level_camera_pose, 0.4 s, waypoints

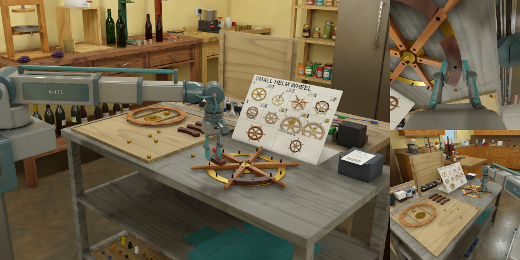R 63 622 1491, 0 100 0, -91 0 -41, 28. Camera 703, 0 33 94, 100 0 0
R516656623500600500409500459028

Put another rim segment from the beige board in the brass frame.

R518663617500600500417500444017
